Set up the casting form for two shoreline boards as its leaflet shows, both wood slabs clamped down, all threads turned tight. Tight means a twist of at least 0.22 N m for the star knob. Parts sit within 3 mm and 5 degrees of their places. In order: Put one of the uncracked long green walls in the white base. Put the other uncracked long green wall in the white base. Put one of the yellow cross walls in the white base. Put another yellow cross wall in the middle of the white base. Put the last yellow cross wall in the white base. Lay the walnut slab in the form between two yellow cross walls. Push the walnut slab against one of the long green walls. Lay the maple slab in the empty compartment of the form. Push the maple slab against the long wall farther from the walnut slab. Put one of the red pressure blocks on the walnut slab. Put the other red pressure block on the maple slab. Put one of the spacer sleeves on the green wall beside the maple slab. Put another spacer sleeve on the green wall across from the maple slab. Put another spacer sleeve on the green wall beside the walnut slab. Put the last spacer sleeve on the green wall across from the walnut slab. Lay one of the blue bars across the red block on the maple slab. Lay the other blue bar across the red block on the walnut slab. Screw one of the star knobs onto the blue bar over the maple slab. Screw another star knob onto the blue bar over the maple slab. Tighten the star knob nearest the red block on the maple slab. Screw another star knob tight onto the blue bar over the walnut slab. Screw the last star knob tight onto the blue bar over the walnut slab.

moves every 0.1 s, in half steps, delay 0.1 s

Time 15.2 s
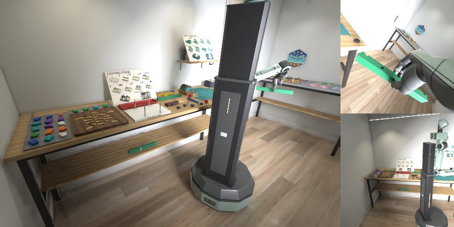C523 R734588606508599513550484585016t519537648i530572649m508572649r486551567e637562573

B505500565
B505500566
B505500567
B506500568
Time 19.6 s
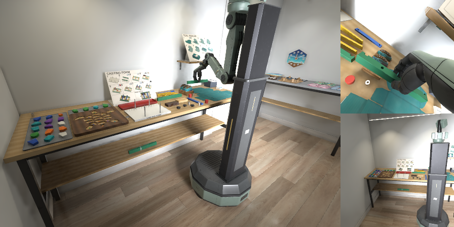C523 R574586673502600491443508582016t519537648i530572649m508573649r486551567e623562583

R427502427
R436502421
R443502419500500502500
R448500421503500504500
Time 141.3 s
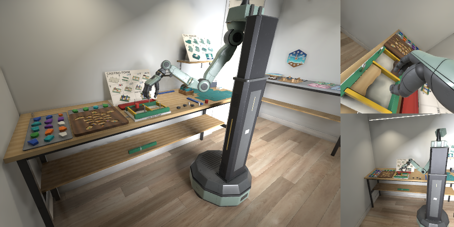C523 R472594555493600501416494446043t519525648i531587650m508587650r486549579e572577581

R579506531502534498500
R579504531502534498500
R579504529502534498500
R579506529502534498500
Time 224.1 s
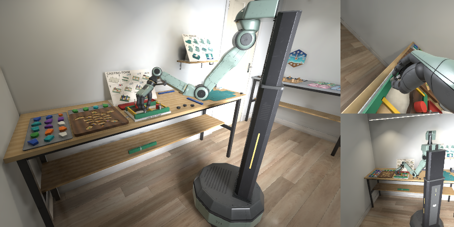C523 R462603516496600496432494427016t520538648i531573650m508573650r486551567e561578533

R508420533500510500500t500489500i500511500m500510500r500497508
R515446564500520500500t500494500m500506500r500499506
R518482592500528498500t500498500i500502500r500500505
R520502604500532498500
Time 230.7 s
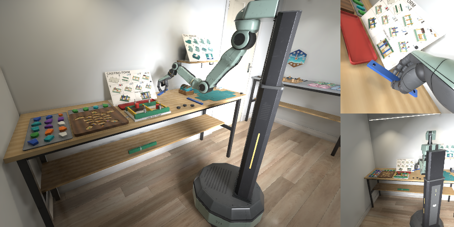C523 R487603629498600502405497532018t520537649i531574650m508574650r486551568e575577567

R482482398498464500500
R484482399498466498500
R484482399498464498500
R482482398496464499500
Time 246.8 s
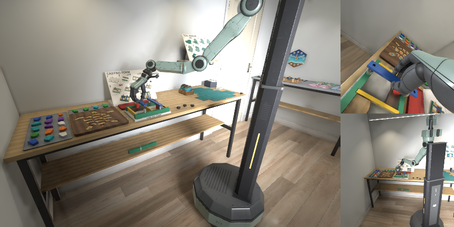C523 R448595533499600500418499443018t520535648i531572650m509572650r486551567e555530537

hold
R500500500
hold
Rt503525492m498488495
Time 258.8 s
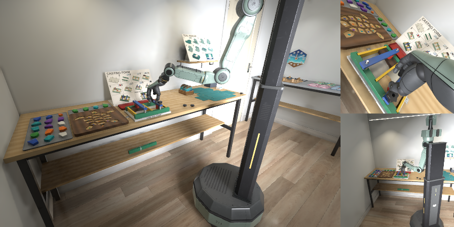C523 R476597539501600500415501553031t525534647i531584650m508583650r486550572e590548525

R529504502500470500500t491494501r500499506
R529504490500472500500t495491502
R524504479500472500500t499489502r500499502
R517502470500472500500t502490502
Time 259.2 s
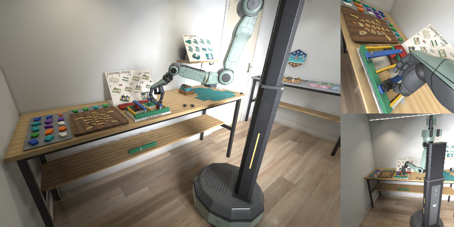C523 R482597540500600500406500533033t513532647i531584650m508585649r486549579e596549527

R509500464500472500500t505492501
R497500462498472500500t507495501
R483500465498474500500t509499501
R472500471498474500500t509503501
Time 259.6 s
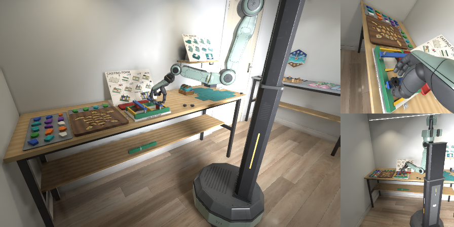C523 R484597533501600500401501512047t514519649i531584650m508585649r486548580e599550526

R468498480498472500500t508508500
R466498494500472502500t505512499
R469498508500474502500t500514499
R479498518498474502500t496514499
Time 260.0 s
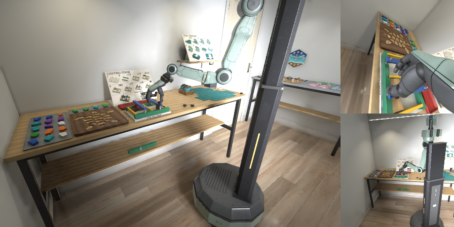C523 R478598529501600501400501492045t528521649i531584650m508585649r486548580e593549527

R489498525498472502500t493510499
R501498528500472500500
R514502528500472500500t489497500
R526504517500472500500t489492501
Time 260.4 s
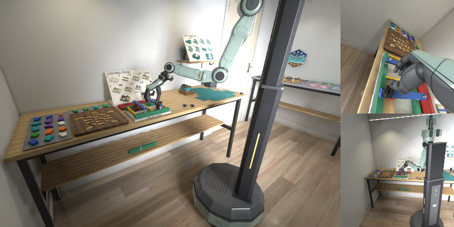C523 R476597533500600500404500472026t525540647i531585650m508585649r486548580e588547530

R535504503500470500500t491487502
R537504489500472500500t496484502
R535504479500472498500t501484502
R527502470500472498500t506488502
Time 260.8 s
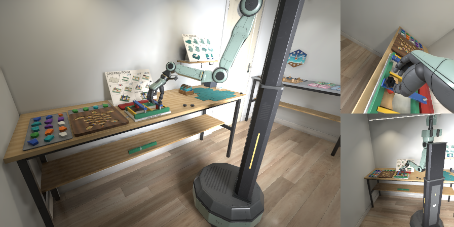C523 R482597534500600501412500452037t509528647i531585650m508585649r486548580e589548532

R513502465500476500500t509495502
R499500465500486500500t510500501
R488500470t509506500
R477500478t507511500
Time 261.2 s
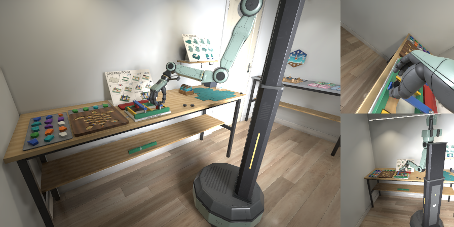C523 R485598527500600501420501440052t518513649i531585650m508585649r486548580e590548531

R469500488498500500500t503514499
R466498503t498516499
R466498515t495514498
R474498525t492510499
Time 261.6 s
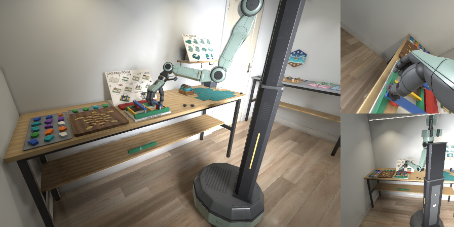C523 R480598525501600500420501440040t531525649i531585650m508585649r486548580e585546531

R484498534
R501502535500498500500t488497500
R514502532t489492501
R525502522t491487502
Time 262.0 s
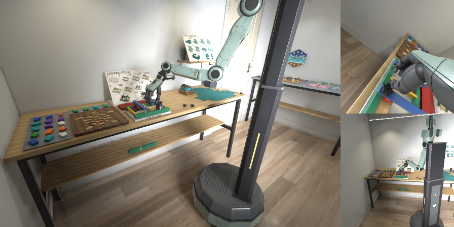C523 R477597532500600500420500440025t517540646i531585650m508585649r486548580e582545533

R531504510t496485503
R532504498t501486502
R530502486t505489502
R520502476t508493501
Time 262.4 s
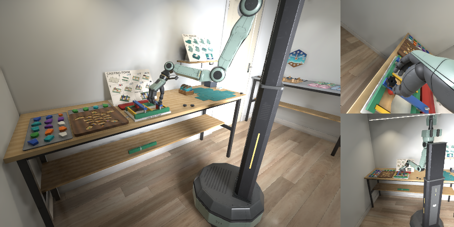C523 R483598533500600500421500439041t510525648i531585650m508585649r486548580e586547533

R511500471t510498501
R498500470t508504500
R486500472t507508500
R476500480t503510499
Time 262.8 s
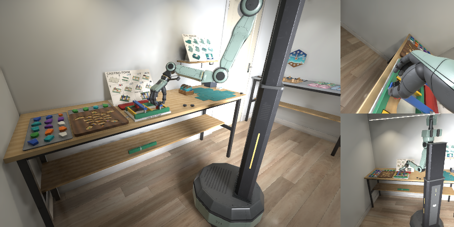C523 R485598527500600500420500439050t520516649i531585650m508585649r486548580e589548531

R469500490t501513499
R466498503t497514499
R466498515t494511499
R474498525t491508499
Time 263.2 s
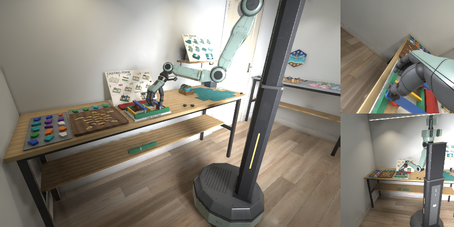C523 R479598525501600500420501440035t530531648i531585650m508585649r486548580e584546531

R486498533t489502500
R501500535t489496500
R514502532t490491501
R525502522t494487502
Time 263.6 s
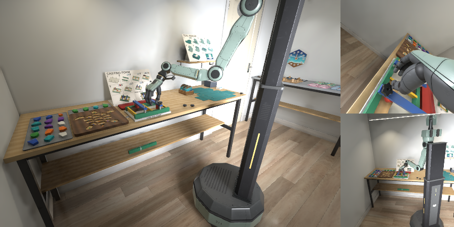C523 R477597531500600500420500440026t518539646i531585650m508585649r486548580e582545533

R531504510t498485502
R532504498t502487502
R528502486t506490501
R520500476t508495501
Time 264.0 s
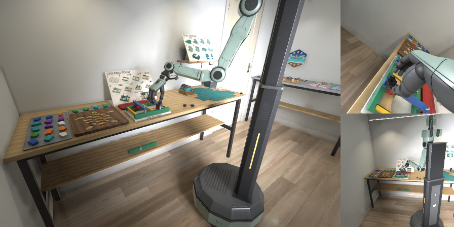C523 R483598533500600500421500439042t510523648i531585650m508585649r486548580e586547533

R511500471t509500501
R498500470t508505500
R484500472t506508500
R476500482t503510499
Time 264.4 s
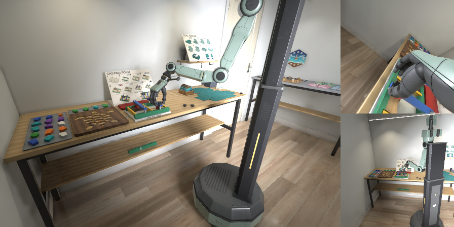C523 R485598527500600500420500439049t521516649i531585650m508585649r486548580e589548531

R470498492t499512499
R466498503t496513499
R468498514t493509499
R474498525t491508499
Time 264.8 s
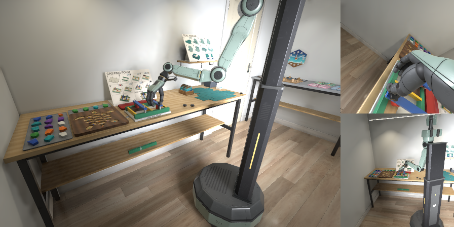C523 R480598525501600500420501440038t530527649i531585650m508585649r486548580e585546531

R484498532t488501500
R495502525t489496500
Rt491491501
Rt494488502
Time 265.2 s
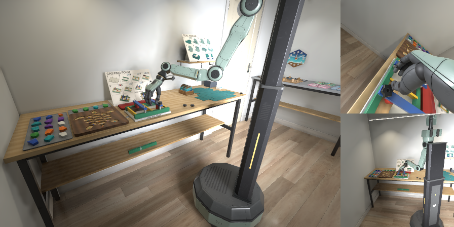C523 R476598530500600500420500439030t516536647i531585650m508585649r486548580e581545533

Rt498489502
R502502502t501489502
R508502511t503489502
R516502521t505488501
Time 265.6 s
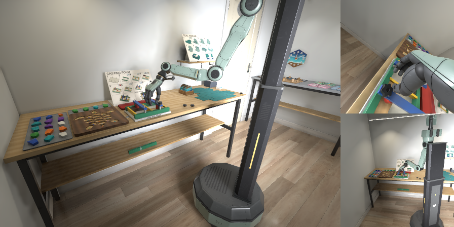C523 R476598530500600500421500439034t513532648i531585650m508585649r486548580e581545533

R526502519t506488501
R533502510t508491501
R532502496t508496501
R526500487t508500501
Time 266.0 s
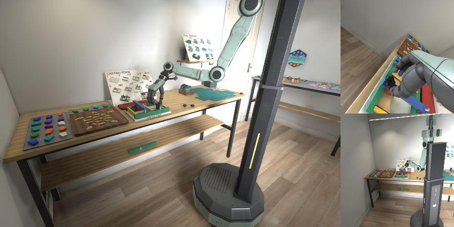C523 R482598533500600500421500439047t517519649i531585650m508585649r486548580e585546533

R518500478t505504500
R507500474t503506500
R497500472t501508499
R487500474t500508499
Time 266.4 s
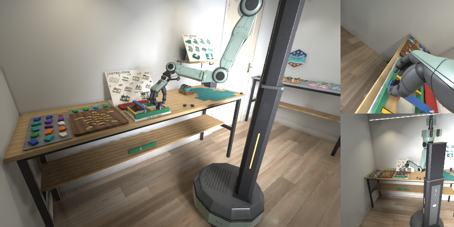C523 R485598528500600500420500439047t523518650i531585650m508585649r486548580e589548531

R476500482t498510499
R470500492t496510499
R466498505t494510499
R469498516t492507499
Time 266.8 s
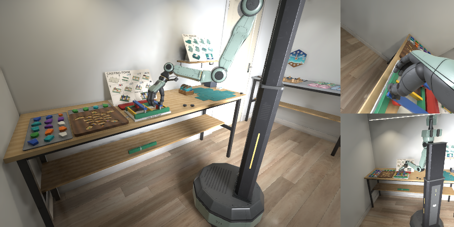C523 R480599524501600500420501440040t529526649i531585650m508585649r486548580e585546531

R475498527t489506499
R485498536t487503499
R499502539t486496500
R513504534t490491501
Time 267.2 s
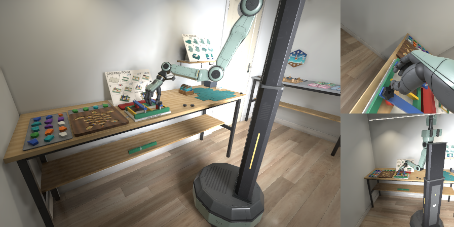C523 R477598529500600500420500440026t520539646i531585650m508585649r486548580e582545532

R525502522t494487502
R531500510t499488501
R530500498t502491501
R527500491t506494501
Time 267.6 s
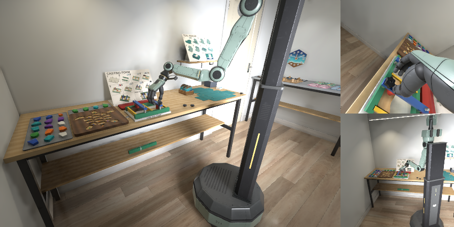C523 R482598533500600500420500439039t510526648i531585650m508585649r486548580e585546533

R524500495500500500500t508498501
R520498506498500502500t508501501
R514496509496500503500t506503500
R508498509t502505500
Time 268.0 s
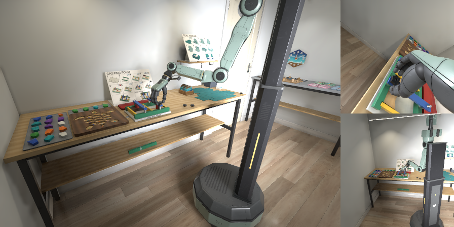C523 R487598533499600499421499439043t518522649i531585650m508585649r486548580e590548532

R503500506
hold
Rt500502500
Rt500501500
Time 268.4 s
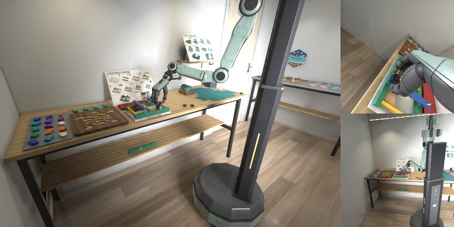C523 R487598534499600499421498439038t520527649i531585650m508585649r486548580e591548533

Rt500501500i499499500m501499500
Rt500505500i499496500m501496500
R500502500
Rt500505500i500496500m500496500
Rt500504500i500496500m500496500
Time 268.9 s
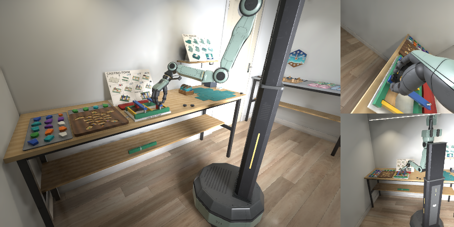C523 R487598534499600499421498439031t520531649i530581650m509581649r486548580e591548533

Rt500504500i500496500m500496500
R500500500500506502500t500499500i500499500m500495500
R500500500500528502500t500507498i500497499m499498499
R502500500500550500500t501519494i499492497m499493497r500501497
